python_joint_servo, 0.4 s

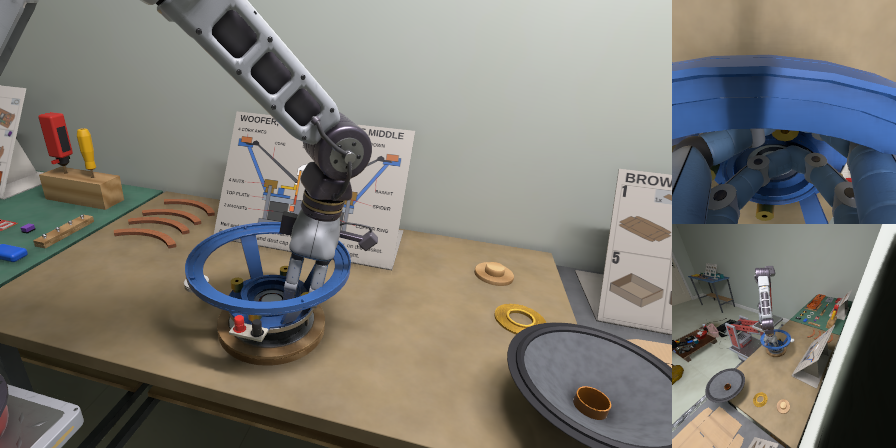R joints 49 27 109 6 53 115, 638 -351 81, -3 17 -98, -98 -20 0, 0, tips 19 -7 143, 18 9 144, -18 6 146, -18 0 141. Torso joints 330. Base. Camera 109 -533 488, 87 22 -45, 26 -96 5
arm.servo_j([0.860, 0.472, 1.895, 0.107, 0.931, 2.014])
arm.gripper.move(0.000)
arm.move_thumb(0.019, -0.007, 0.143)
arm.move_index(0.018, 0.009, 0.144)
arm.move_middle(-0.018, 0.006, 0.146)
arm.move_ring(-0.018, 0.000, 0.141)
torso.move(0.330)
base.move(0.000, 0.000, 0.000)

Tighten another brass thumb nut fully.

arm.servo_j([0.872, 0.458, 1.919, 0.172, 0.911, 2.249])
arm.move_thumb(0.018, 0.018, 0.126)
arm.move_index(0.018, -0.030, 0.115)
arm.move_middle(-0.018, -0.038, 0.110)
arm.move_ring(-0.018, 0.035, 0.114)
